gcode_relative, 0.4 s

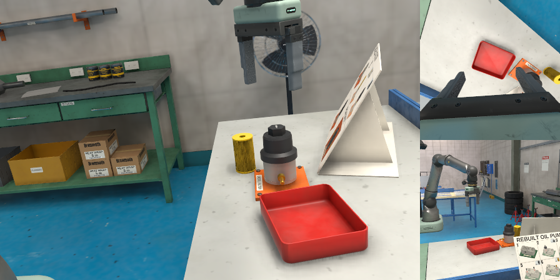R 346 -413 1177, -1 0 -100, 78 63 -1, 100. Base. Camera -326 -389 1315, 94 13 -33, 9 -99 -13

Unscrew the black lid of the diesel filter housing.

G91 G1 X91.3 Y-3.2 Z-34.8 A0.1 B-0.1 C-25.8 S100.0
